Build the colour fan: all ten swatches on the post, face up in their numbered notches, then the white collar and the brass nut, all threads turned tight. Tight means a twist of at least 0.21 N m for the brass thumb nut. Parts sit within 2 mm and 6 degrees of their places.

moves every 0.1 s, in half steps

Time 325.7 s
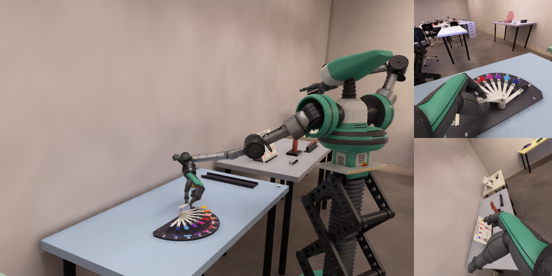C512 R648534787422534553560512579096t515488623i521606624m504606625r487607622l472604602e749494726 L487650622474584452418507557000t515464625i516442626m507456569r490459561l478460556e559592653

L500510500
hold
L500502500
hold
hold
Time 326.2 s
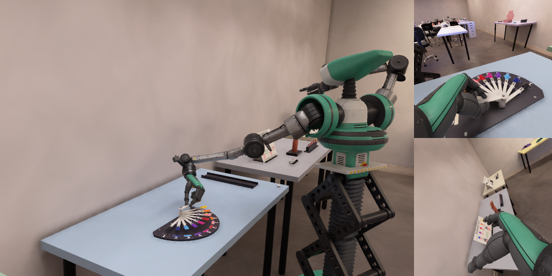C512 R648534787422534553560512579096t515488623i521606624m504606625r487607622l472604602e749494726 L487652623473584452418507557000t515464625i516442626m507456569r490459561l478460556e558591653

hold
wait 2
L498502501499498498500
L500504500498498496500e461434486
L502502499e470444486
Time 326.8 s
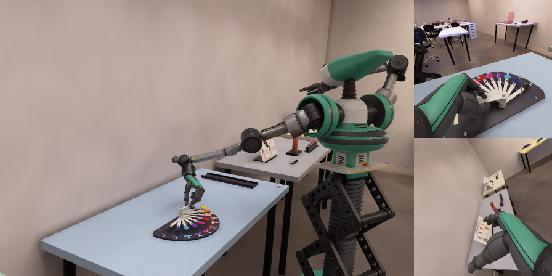C512 R648533787422534553560512579096t515488623i521606624m504606625r487607622l472604602e749494726 L487652622475584451418509556000t515464625i516442626m507456569r490459561l478460556e555584652

Le488476495
hold
hold
hold
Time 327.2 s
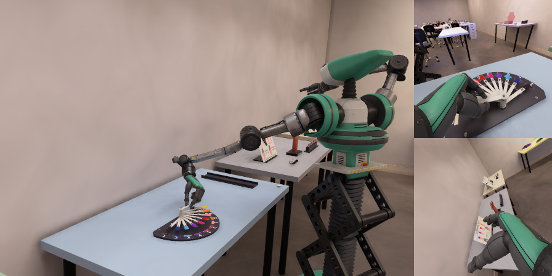C512 R648534787422534553560512579096t515488623i521606624m504606625r487607622l472604602e749493726 L487652622475584451418509557000t515464625i516442626m507456569r490459561l478460556e553581651

L496502502502500504500e518536509
L498506501504500507500
L502510499
Lt501497499i500504499
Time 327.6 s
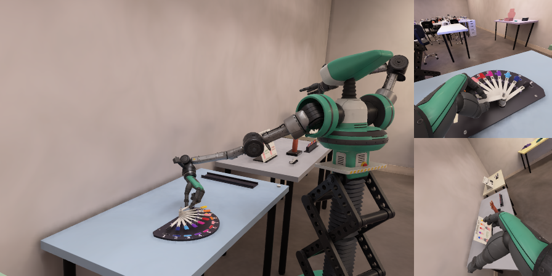C512 R648534787422534553560512579096t515488623i521606624m504606625r487607622l472604602e749494726 L486654623473584453418505557000t515464625i516442626m507456569r490459561l478460556e557589653

L501502497t500499500i500501500
Lt500501500i500499500
Lt500501500i500499500
Lt500502500i500498500
